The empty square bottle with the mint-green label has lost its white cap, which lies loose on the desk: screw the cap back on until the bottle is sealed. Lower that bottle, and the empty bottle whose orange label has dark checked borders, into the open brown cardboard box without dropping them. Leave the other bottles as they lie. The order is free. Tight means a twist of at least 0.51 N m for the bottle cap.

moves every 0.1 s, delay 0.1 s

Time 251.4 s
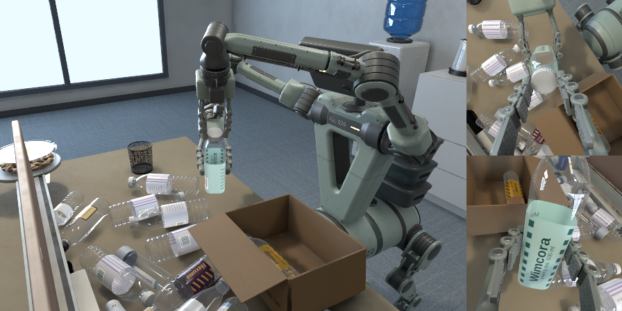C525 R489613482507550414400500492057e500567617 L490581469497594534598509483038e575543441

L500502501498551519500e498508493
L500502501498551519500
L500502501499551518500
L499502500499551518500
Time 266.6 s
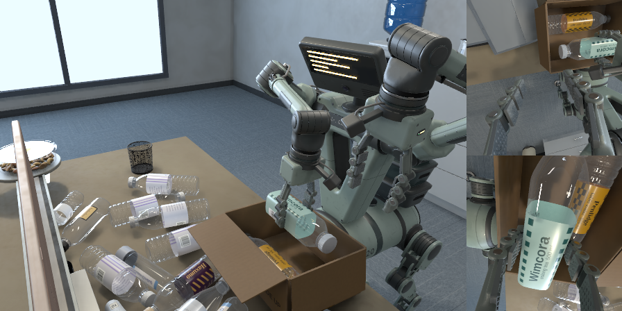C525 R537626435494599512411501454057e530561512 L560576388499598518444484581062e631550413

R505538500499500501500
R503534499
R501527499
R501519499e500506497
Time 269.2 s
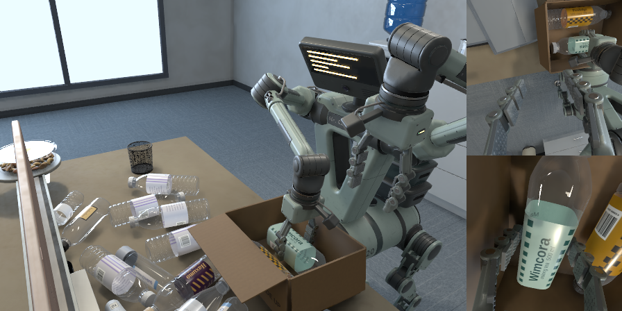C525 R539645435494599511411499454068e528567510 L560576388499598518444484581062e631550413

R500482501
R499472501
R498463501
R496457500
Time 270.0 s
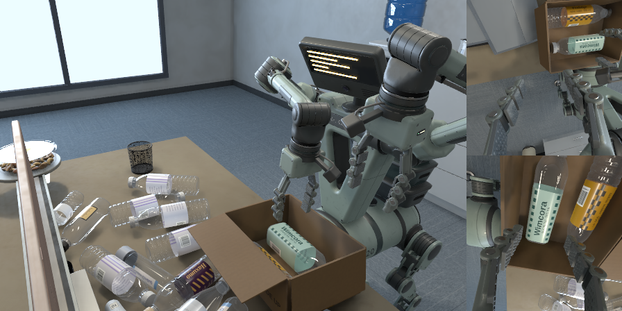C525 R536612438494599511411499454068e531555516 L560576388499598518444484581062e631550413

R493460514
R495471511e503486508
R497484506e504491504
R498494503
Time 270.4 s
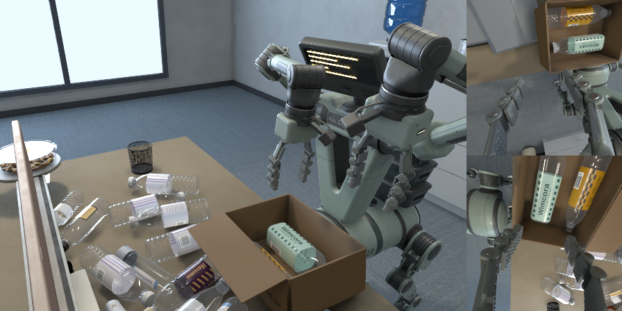C525 R533598443494599511411499454068e531548520 L560576388499598518444484581062e631550413

R499499501
hold
hold
hold
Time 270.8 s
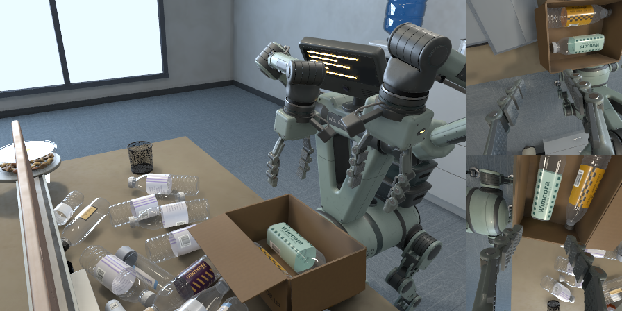C525 R533598443494599511411499454068e531548520 L560576388499598518444484581062e631550413

hold
hold
hold
hold
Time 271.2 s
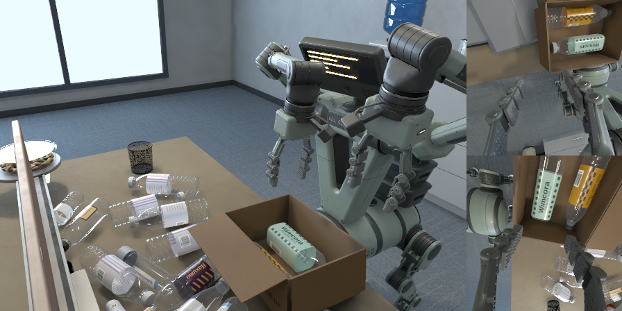C525 R533598443494599511411499454068e531548520 L560576388499598518444484581062e631550413

hold
hold
hold
hold
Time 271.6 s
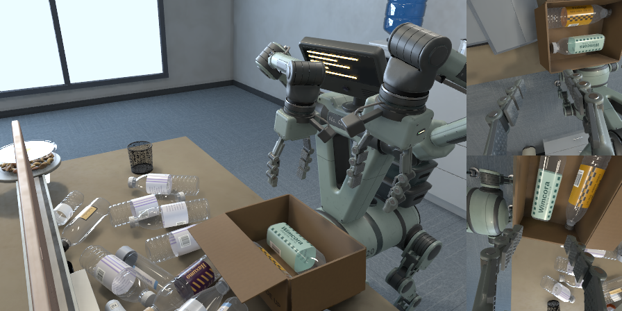C525 R533598443494599511411499454068e531548520 L560576388499598518444484581062e631550413

done
